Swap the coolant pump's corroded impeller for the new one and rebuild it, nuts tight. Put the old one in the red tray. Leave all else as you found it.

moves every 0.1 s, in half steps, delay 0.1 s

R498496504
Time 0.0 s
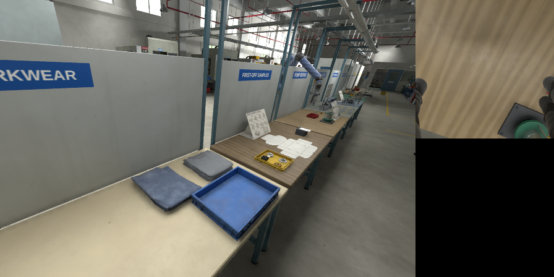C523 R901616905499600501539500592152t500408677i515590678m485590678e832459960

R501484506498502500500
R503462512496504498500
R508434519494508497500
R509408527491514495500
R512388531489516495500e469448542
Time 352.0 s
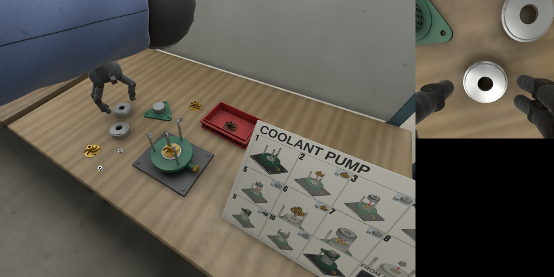C551 R410633410500600500420500440085t500446676i515553678m485553679e481523332

R498516498
R496534498
R498540496
R500530498
R500516496
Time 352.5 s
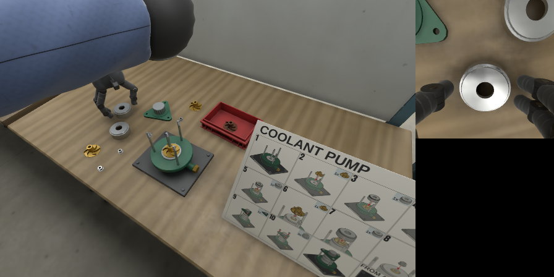C551 R410641410500600500420500440085t500446676i515553678m485553679e480529332

hold
R500496496
hold
Rt500504500i500496500m500496500
Rt500505500i500495500
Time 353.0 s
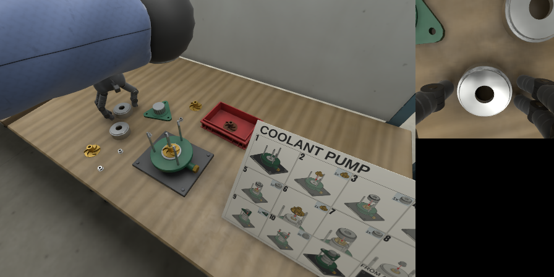C551 R410641410500600500420500440085t500446676i515553678m485553679e480529332

Rt500505500m500496500
Rt500505497i500495498m500495498
Rt500505495i500495496m500495496
Rt500506493i500495495m500495495
Rt500500501i500495493m500495493
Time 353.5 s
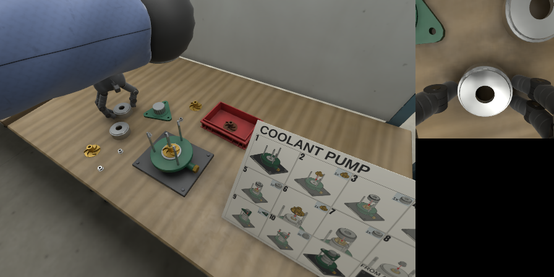C551 R410641410500600500420500440068t500454673i515544675m485545676e480529332

Rt500501500i500499500m500499499
Rt500509499i500496502m500496502
Rt500518496i500491502m500492502
R500494498t500521494i500486498m500486499
R498482498i500485498m500485498
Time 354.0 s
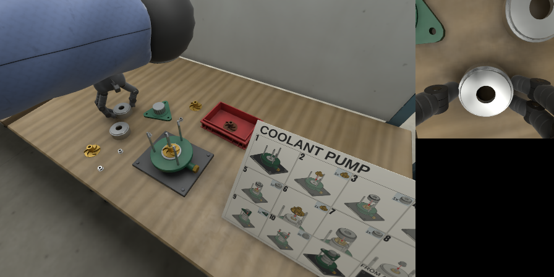C551 R410641410500600500420500440065t500456672i515543675m485543675e480529332

R498468498t500518495i500485497
R500454498
R500450496
R500464496
hold
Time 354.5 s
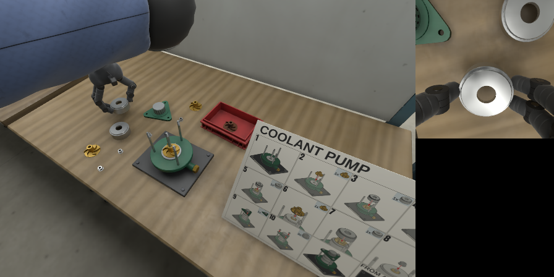C551 R410633410500600500420501440064t500457672i515543675m485543675e481524332

hold
hold
R505468492
R511442485
R520432474e509388487
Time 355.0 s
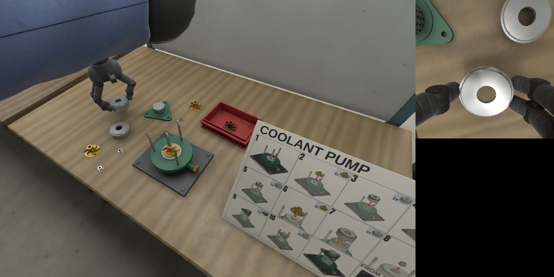C551 R411628409500600500420501440064t500457672i515543675m485543675e482515332

R529442462e512382477
R538448459
R546450454
R555454443498500502500
R562448433
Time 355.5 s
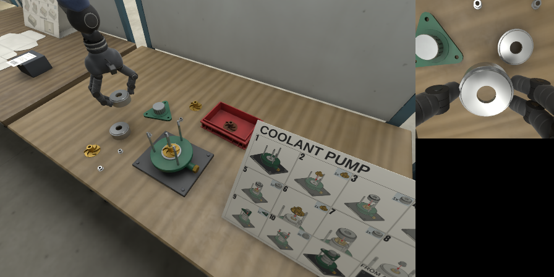C551 R421616398501600500420501440064t500457672i515543675m485543675e484482323

R567444428
R569442424
R571444424
R573450424
R573458422
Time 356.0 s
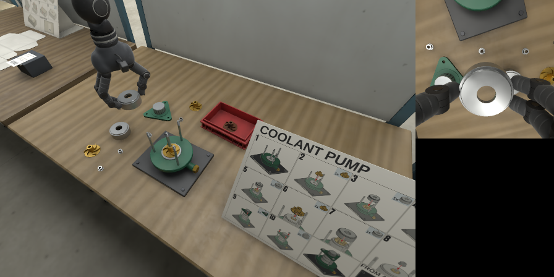C551 R437604381500600500420500440064t500457672i515543675m485543675e487459306

R576470418
R578480417
R578488419
R576492418
R567496426
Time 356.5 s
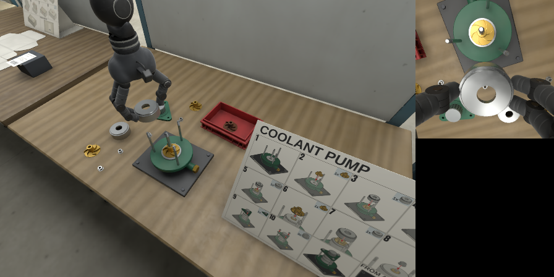C551 R459599359500600500420500441064t500457672i515543675m485543675e490441280

R558498437
R542504454
R527512468
R514514483
R505506492
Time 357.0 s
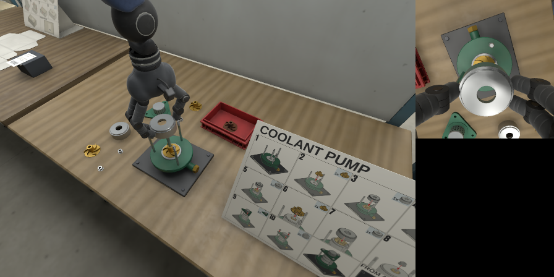C551 R469601348499600500420499441064t500457672i515543675m485543675e491437271

hold
hold
hold
hold
hold
R498498500
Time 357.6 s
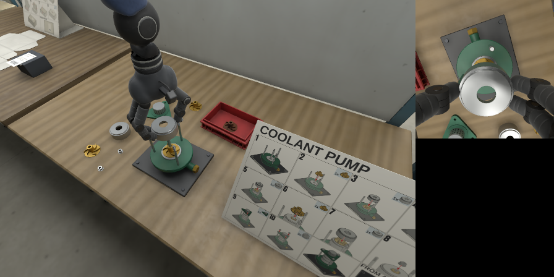C551 R469602347500600500420500441064t500457672i515543675m485543675e491438271

hold
hold
R498494498
hold
R498498498
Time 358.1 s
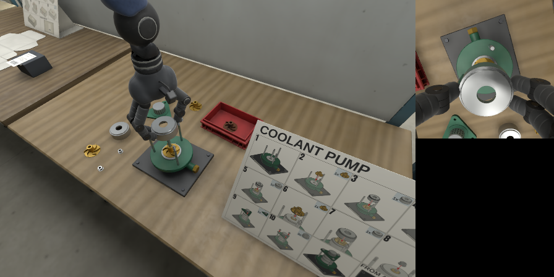C551 R469602348500600499420500441064t500457672i515543675m485543675e491438271

R500520500
R502542500502500500500
R500558500
R500560498
R498558498
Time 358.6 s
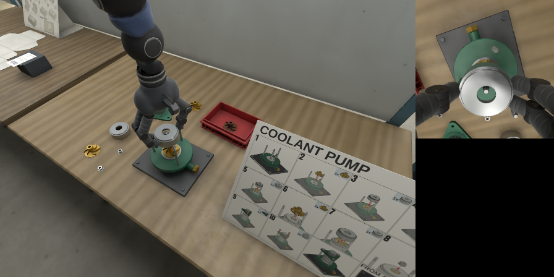C551 R469612348499600500420500440064t500457672i515543675m485543675e493443276

R498554498
R498544498
R498532498
R498516498
hold
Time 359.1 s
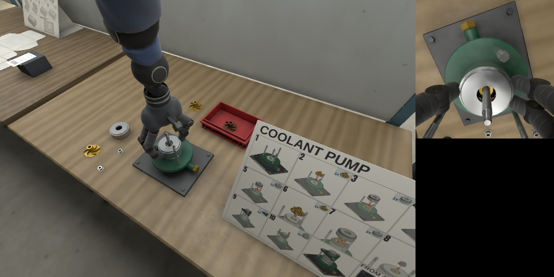C551 R469625348499600500420500441064t500457672i515543675m485543675e495451283

hold
hold
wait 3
R498498498
R498502498
R498506498
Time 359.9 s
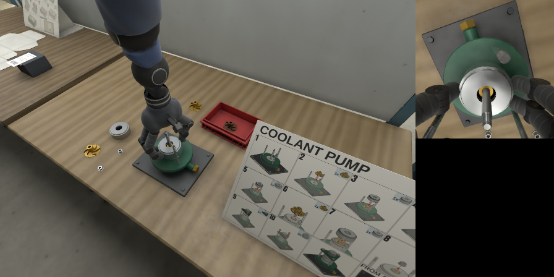C551 R469625348500600500420500441064t500457672i515543675m485543675e495452284

R500508498
R500508498
R498508498
R498508498
R498496498
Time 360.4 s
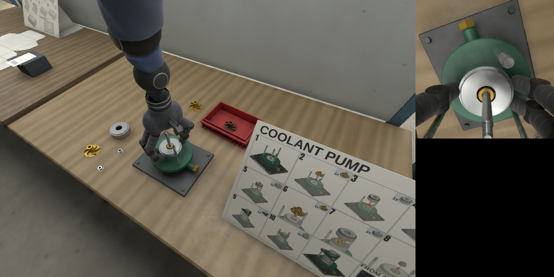C551 R470628348499600500420500441064t500457672i515543674m485543675e495454285

hold
hold
hold
hold
hold
Rt500515497i500489498m500489498
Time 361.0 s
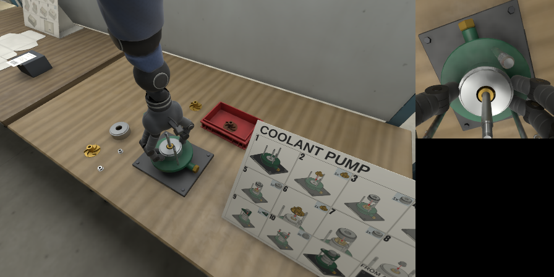C551 R470628348499600500420500441064t500457672i515543674m485543675e495454285

R498498500500500498500t500506499i500496499m500496499
Rt500499501i500500501m500500501
Rt500498503i500502503m500502503
Rt500497504i500503504m500503503
Rt500497503i500503503m500504502
Rt500493502i500506501m500506501
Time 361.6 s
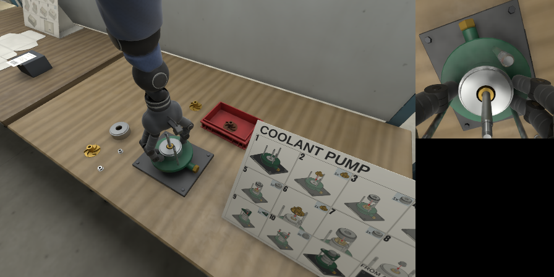C551 R469628348500600500420500440070t500453675i515546677m485546677e495454285

hold
hold
R498496498i500502500m500502500
Rt500499500
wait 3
R498494498
R498474498
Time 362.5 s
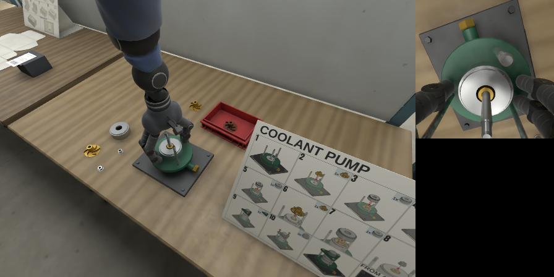C551 R469628348500600500420500441083t500446677i515552678m485552678e495454285

R500450498
R500424496
R498410496
R498410498
R498424500
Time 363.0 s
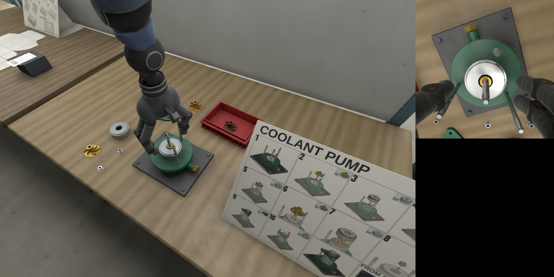C551 R469611348501600501420501441083t500446677i515552678m485552678e492441276

R500454500
R500482500
hold
hold
R482480500t500503500i500497500m500497500
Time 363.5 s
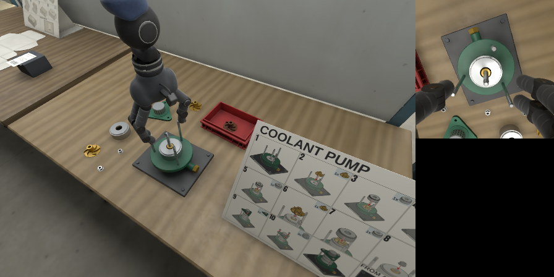C551 R470604348500600500420500441083t500446677i515552678m485552678e491438273

R462464503t500511493i500488491m500488491
R433468508t500512490i500488490m500488490
R411486512t500511487i500487484m500488484
R396498515t500512488i500489489m500489489
R392502516i500490493m500489493
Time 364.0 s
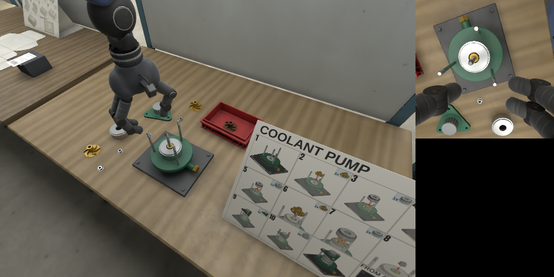C551 R457599350501600501420501440056t500459667i515538667m485538667e489437275

R392506516500500502500i500498498m500497498e502544562
R392512514t500503499i500496500m500496500
R396524513t500503500i500497500m500497500
R400538513t500495503i500497499m500497499
R405548511t500502500i500499500m500499500
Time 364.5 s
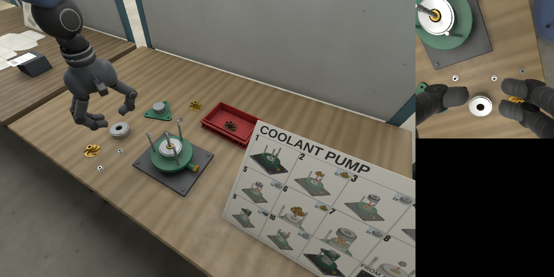C551 R430602354500600500420500441036t500470659i515528660m485528660e488447292

R409554512i500499500
R409556512
R411556510
R419560509500500500500
R429564506
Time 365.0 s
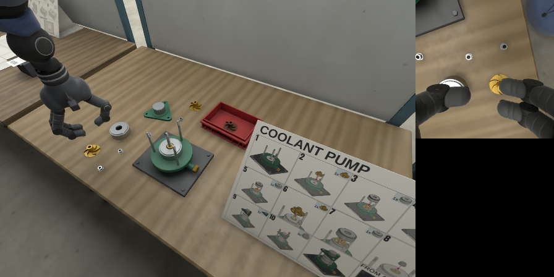C551 R406616358500600500420500441033t500471659i515526660m485527660e486472315

R449564503
R468558501
R484546499
R492534497
R498518500
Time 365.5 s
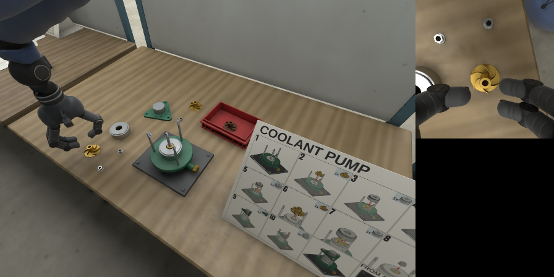C551 R394633359500600499420500440033t500472659i515526660m485527660e484497327

hold
hold
hold
hold
hold
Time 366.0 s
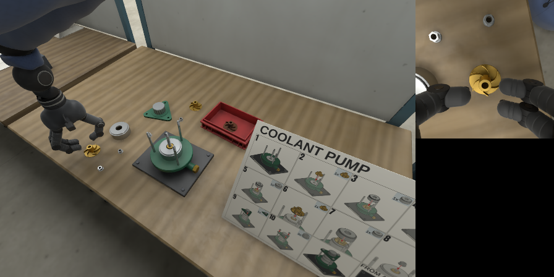C551 R394635360500600500420500440033t500472659i515526660m485527660e484500327

R500496496
hold
hold
hold
R500518498
R500538500
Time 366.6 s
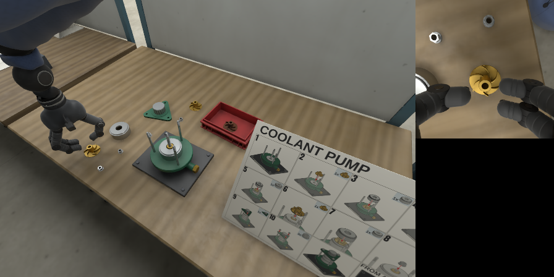C551 R394635360500600500420500440033t500472659i515526660m485527660e484499327

R500544500
R500534498
R500518496
hold
hold
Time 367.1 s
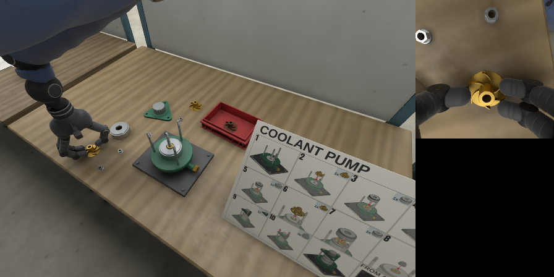C551 R394644360500600500420500440033t500472659i515526660m485527660e484506329

R498496498
hold
hold
Rt500504500i500495500m500495500
hold
Rt500504500i500495500m500495500
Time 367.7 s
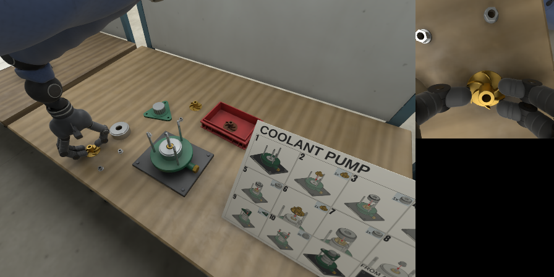C551 R394644360500600500420500440029t500474659i515524660m485525660e484506329

Rt500503500i500495500m500495500
Rt500503500i500495500m500495500
Rt500503500i500495500m500495500
Rt500504500i500495500m500495500
Rt500504500i500495500m500495500
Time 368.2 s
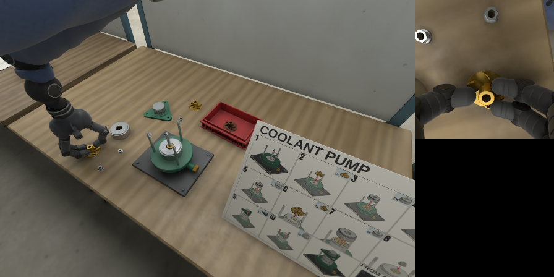C551 R394644360500600500420500440016t500478659i515517660m485517660e484506329

Rt500504500i500495500m500495500
Rt500504500i500495500m500494500
Rt500501499i500500499m500499499
Rt500502498i500499499m500498498
Rt500503497i500498498m500498497
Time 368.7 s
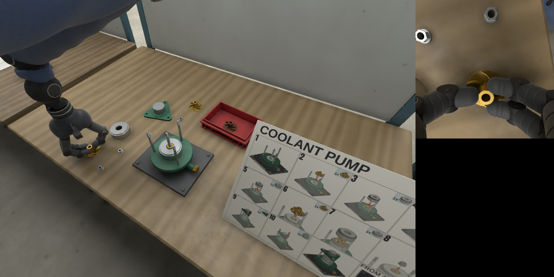C551 R394644360500600500420500440009t500481659i515513660m485513661e484506329

hold
R500490498t500504498i500496498m500496498
R500476498i500497499
R498460498
R498452498t500503499
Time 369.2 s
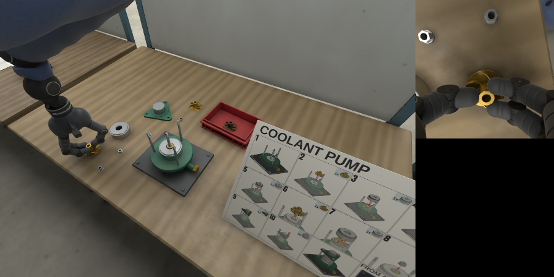C551 R394641360500600500420500440008t500482658i515512660m485513660e484503328

R500458498
R500478496
hold
hold
hold
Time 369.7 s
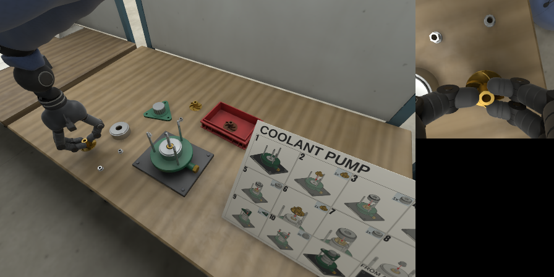C551 R394636360500600500420500440008t500482658i515512660m485513660e484499327

R502470496
R510442495
R529420493
R547416490
R568420486
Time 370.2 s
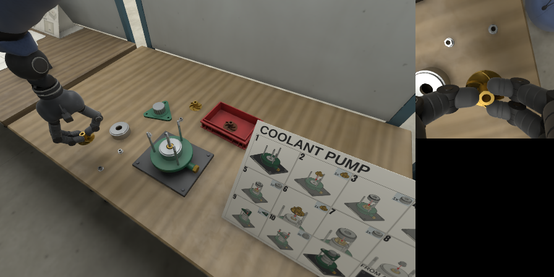C551 R399624359500600500420500440008t500482658i515512660m485513660e485488324

R582428485
R590434484
R592438484
R594442484
R596444485
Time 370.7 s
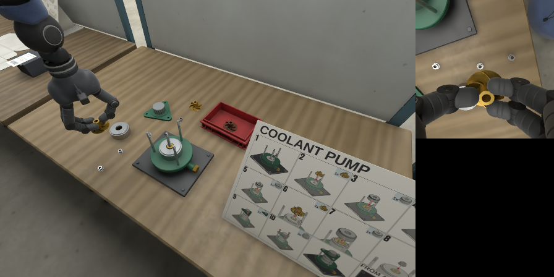C551 R420607356500600500420500440008t500482658i515512660m485513660e487456303

R598454483
R602468481
R604482479
R608490480
R604496481
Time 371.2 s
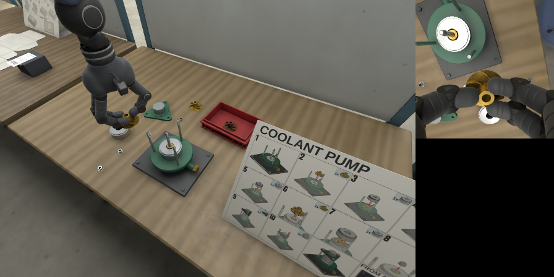C551 R447599352500600500420499441008t500482658i515512660m485513660e488439282

R600498483
R582506483
R563514488
R535524491
R514526497e515526515
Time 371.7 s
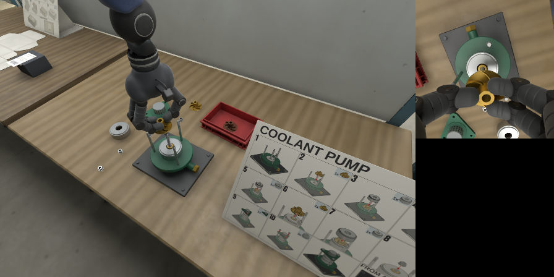C551 R469602348499600500419499441008t500482658i515512660m485513660e489436272

R502518498
hold
hold
hold
hold
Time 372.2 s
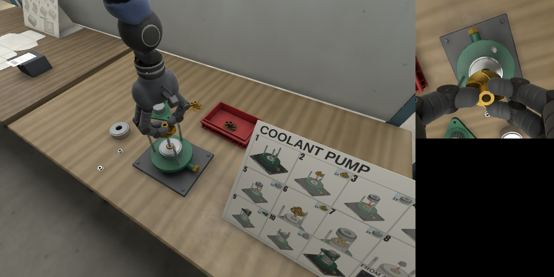C551 R470605348500600500420500441008t500482658i515512660m485513660e491439273

hold
R496498500
hold
hold
hold
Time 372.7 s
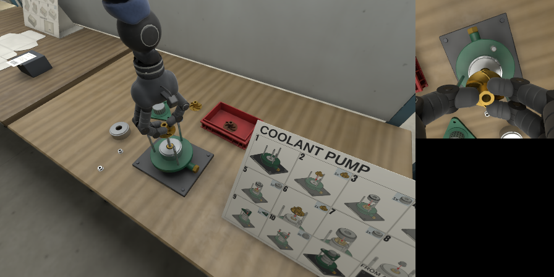C551 R469605348500600500419500441008t500482658i515512660m485513660e491439274

R500498498
R500504498
R500508498
R500510498
R500508498
R498508498
